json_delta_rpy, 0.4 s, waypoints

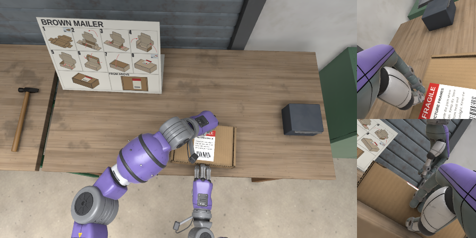R 542 7 890, 71 11 -69, 68 11 72, 18, tips 15 30 124, 21 63 126, 4 63 125, -12 63 122. L 679 17 971, 5 -5 -100, -75 66 -7, 0, tips 15 -42 123, 22 -52 126, 4 -50 125, -12 -51 122. Base. Camera 451 60 1784, 29 7 -95, 24 -97 0

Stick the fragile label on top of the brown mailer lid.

{"right": {"position": {"x": 1.8, "y": 0.5, "z": -1.0}, "rotation": {"roll": 0.0, "pitch": 0.3, "yaw": 0.1}, "grip": 0.18, "thumb": {"thumb_x": 0.2, "thumb_y": 0.0, "thumb_z": 0.6}, "middle": {"middle_x": 0.1, "middle_y": -0.6, "middle_z": 0.1}, "ring": {"ring_x": 0.0, "ring_y": 0.1, "ring_z": 0.1}}, "left": {"position": {"x": 9.2, "y": -0.1, "z": -24.0}, "rotation": {"roll": 0.1, "pitch": 0.0, "yaw": -0.2}, "grip": 0.01, "thumb": {"thumb_x": 0.8, "thumb_y": -1.6, "thumb_z": -0.4}, "index": {"index_x": -0.8, "index_y": 2.5, "index_z": -1.0}, "middle": {"middle_x": 0.1, "middle_y": 0.5, "middle_z": -0.7}, "ring": {"ring_x": -0.8, "ring_y": -0.1, "ring_z": 0.0}}, "base": {"forward": 0.4, "left": 0.4, "turn_left": 0.0}}
